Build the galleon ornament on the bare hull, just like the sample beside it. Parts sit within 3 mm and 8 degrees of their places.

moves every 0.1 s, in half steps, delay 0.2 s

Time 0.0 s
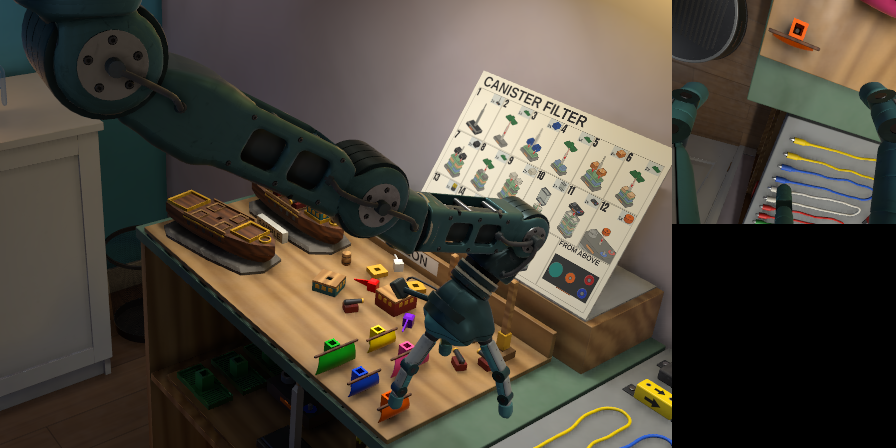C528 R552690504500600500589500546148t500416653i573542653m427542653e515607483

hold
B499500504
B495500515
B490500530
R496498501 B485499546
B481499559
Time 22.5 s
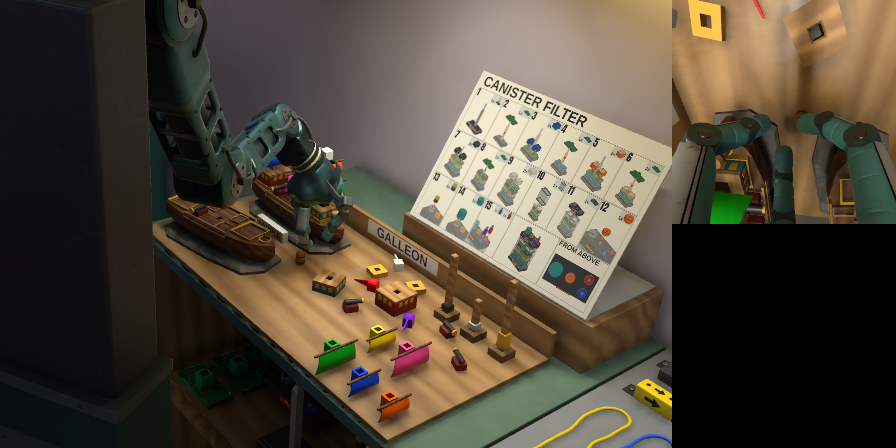C528 R503701625501599513401502487030t500477652i520512652m480512652e465639553

R489518500499500508500
R496508501
hold
hold
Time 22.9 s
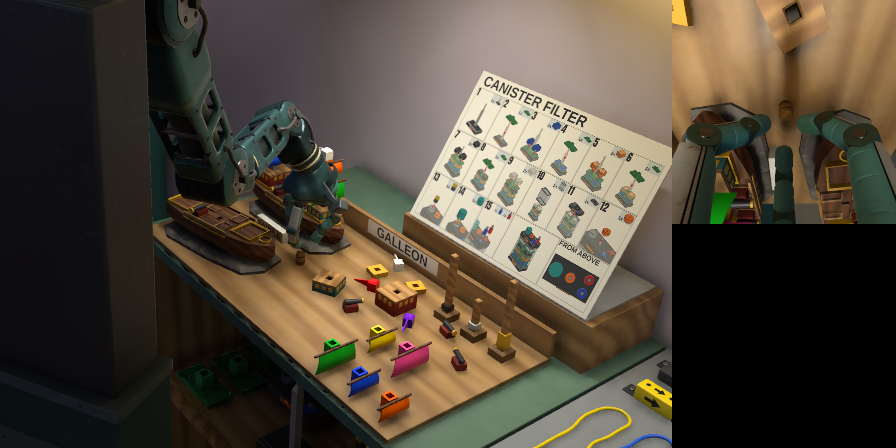C528 R499702625492599512401493488030t500477652i520512652m480512652e465639553

R499520497
R497540497498500499500
R497552497
R497544501
R500528500
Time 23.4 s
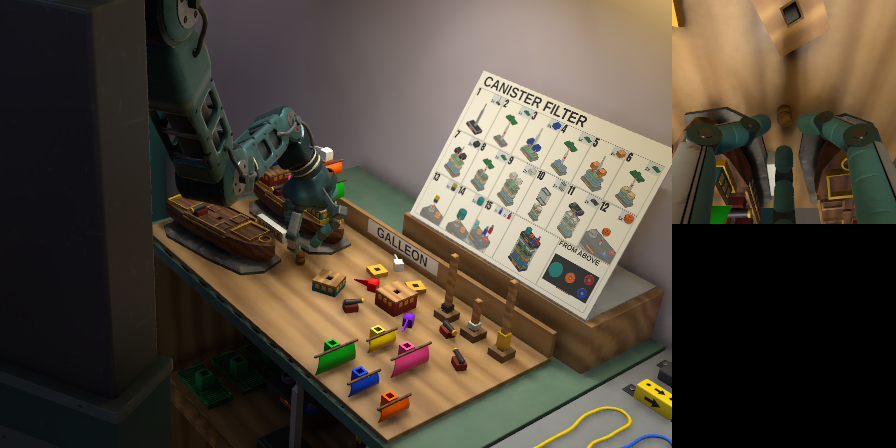C528 R498706624492599511401493488030t500477652i520512652m480512652e466638554

R500510500
hold
hold
Rt500505500i496498500m504498500
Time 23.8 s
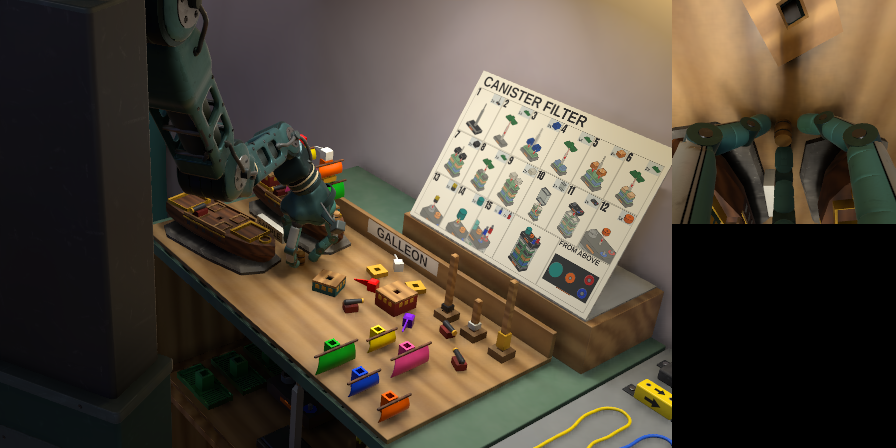C528 R498712624492599511401493488030t500477652i520512652m480512652e466638555

hold
Rt500505500i496498500m504498500
Rt500505500i496497500m504497500
Rt500505500i496498500m504498500
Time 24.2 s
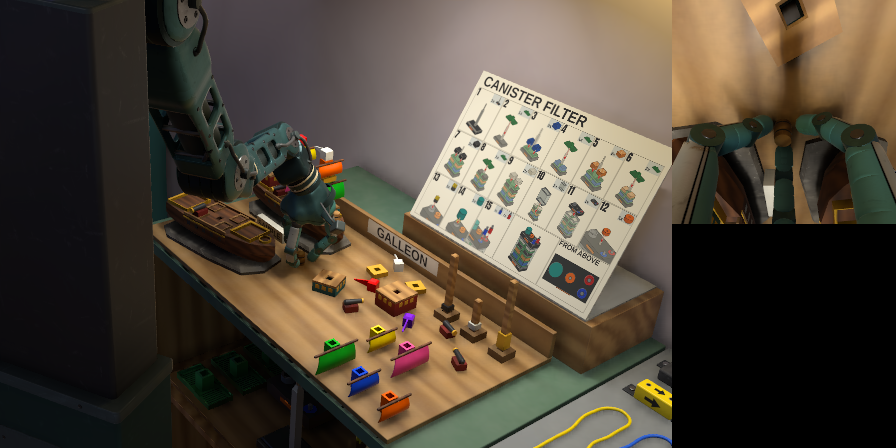C528 R498712624492599511401493488023t500481652i518510652m483510652e466638555

Rt500505500i496497500m504497500
Rt500505500i495497500m505497500
Rt500502499i497498499m503498499
Rt500505497i493496496m507496496
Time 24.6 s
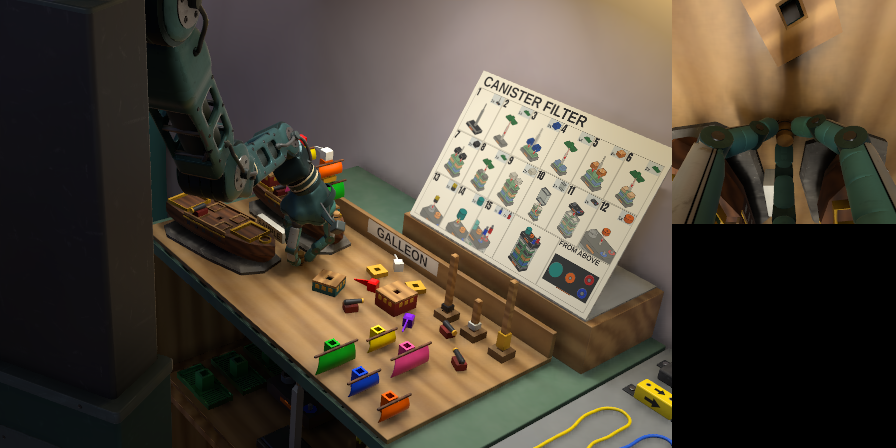C528 R498712624492599511401493488015t500486653i514508653m486508653e466638555

Rt500508495i489494493m511494493
R500488500t500509495
R500464500t500508496
R489436496500510500500
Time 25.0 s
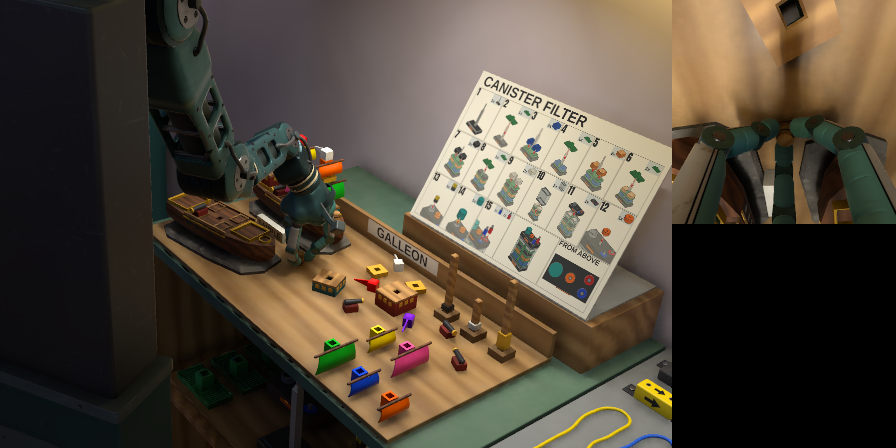C528 R498712624492599511401493488013t500486652i513508652m487507652e466638555

R470412489500526500500
R447408482500544500500
R426424474500560500500
R428460475497558501500
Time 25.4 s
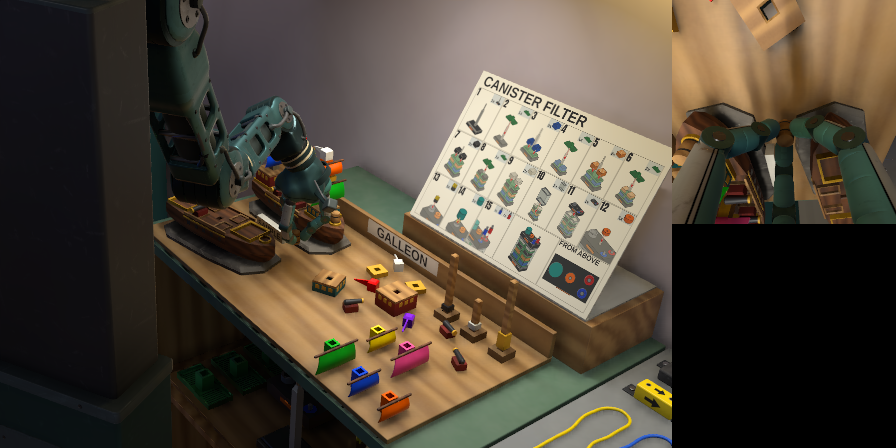C528 R495698623494599512400494499013t500487652i513508652m487507652e464639552

R449498482497542501500
R474518491497524501500
R491516497500510500500
hold
